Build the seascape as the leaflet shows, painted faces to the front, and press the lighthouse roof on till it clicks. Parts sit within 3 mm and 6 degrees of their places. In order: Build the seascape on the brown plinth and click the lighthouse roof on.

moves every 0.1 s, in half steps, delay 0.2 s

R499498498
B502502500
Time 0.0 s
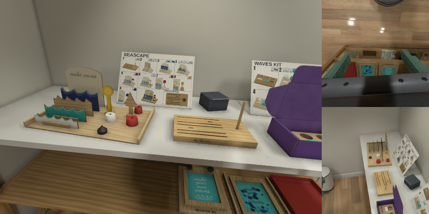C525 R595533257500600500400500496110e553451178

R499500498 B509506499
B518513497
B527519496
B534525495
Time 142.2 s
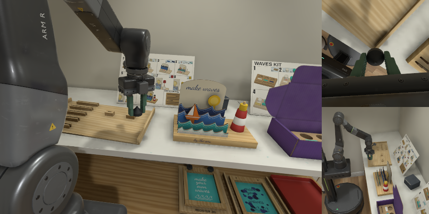C525 R484569379499600501580501559037e452451315

R632466504
R633466508499502498500
R630466512
R631466516
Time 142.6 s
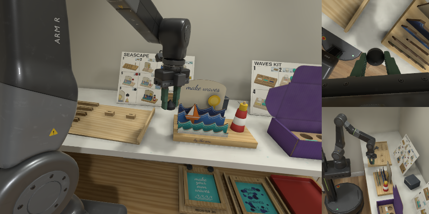C525 R517560379499600500581501558037e463453321

R630466522
R628466526501502497500
R626468531
R624468535
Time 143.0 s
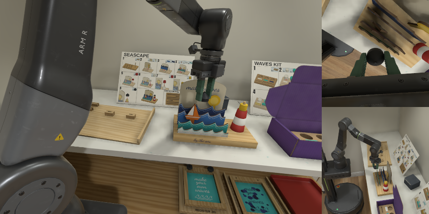C525 R542553383499600500582501558037e474457327

R621472542500502500500
R614488542
R604508537
R570528526
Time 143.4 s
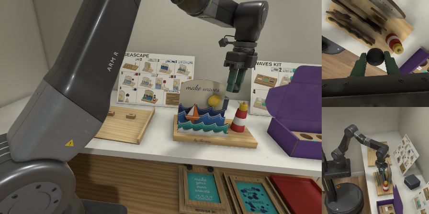C525 R572547392499600500582501557037e497472341

R535540513
R509526503
hold
hold
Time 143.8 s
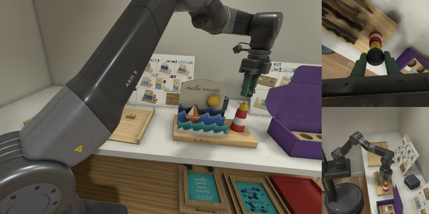C525 R583554395500600500582501557037e505481347

R497498499
hold
hold
R496498498
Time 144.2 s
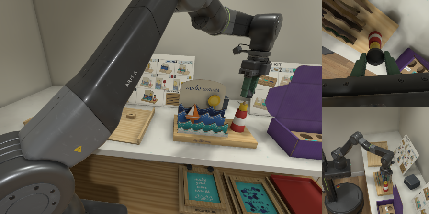C525 R583554395500600500582500557037e505481347

hold
R496496498
hold
R496498498
hold
R497504499
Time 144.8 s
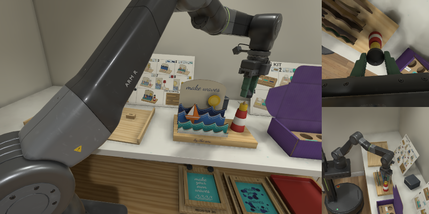C525 R582553395500600500582500557037e505480347

R499514498
R498520497
R498520497
R497516499
R497512499
